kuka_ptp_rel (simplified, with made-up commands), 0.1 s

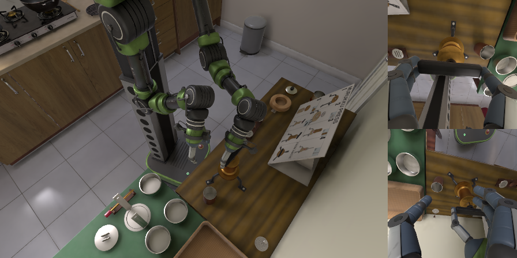R joints 14 -9 141 -38 -111 -121, 356 -345 1168, 13 4 -99, 1 100 4, 79, tips 0 -49 145, 12 48 146, -12 47 147. L joints -47 38 65 34 -82 121, 471 -288 1111, 1 0 -100, -30 -95 0, 112, tips 0 61 146, 12 -68 146, -12 -68 146. Torso joints 823. Base. Camera 516 -705 1901, -25 50 -83, 91 41 -3

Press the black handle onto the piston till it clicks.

R: PTP_REL {A1 -0.07, A2 -0.09, A3 0.13, A4 -0.05, A5 -0.04, A6 0.03}
R: GRIP(79.4)
L: PTP_REL {A1 -0.01, A2 0.05, A3 1.29, A4 -0.11, A5 -1.07, A6 0.75}
L: GRIP(97.3)
L: SET_thumb({thumb_x 0.0, thumb_y 3.9, thumb_z 0.0})
L: SET_index({index_x 0.0, index_y -2.1, index_z 0.0})
L: SET_middle({middle_x 0.0, middle_y -2.1, middle_z 0.0})
